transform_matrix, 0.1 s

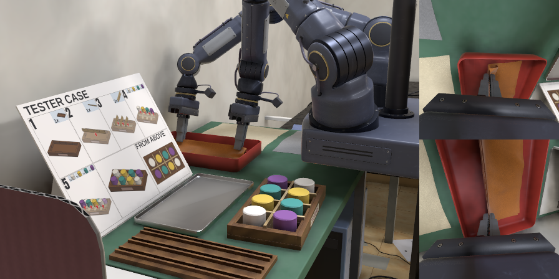R 578 68 36, -2 30 -95, -6 95 30, 2. L 386 54 35, 10 22 -97, -7 97 22, 3. Base. Camera -257 1310 472, 49 -83 -28, -86 -50 -2
right matrix: -0.998 -0.063 -0.023 0.578 -0.067 0.952 0.298 0.068 0.003 0.299 -0.954 0.036; gripper: 0.002
left matrix: -0.993 -0.074 0.097 0.386 -0.051 0.973 0.225 0.054 -0.111 0.218 -0.970 0.035; gripper: 0.003
base: 0.000 0.000 0.000

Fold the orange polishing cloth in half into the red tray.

right matrix: -0.998 -0.064 -0.021 0.579 -0.067 0.953 0.297 0.059 0.001 0.298 -0.955 0.028; gripper: 0.000
left matrix: -0.993 -0.073 0.096 0.386 -0.050 0.974 0.222 0.046 -0.110 0.215 -0.970 0.028; gripper: 0.006
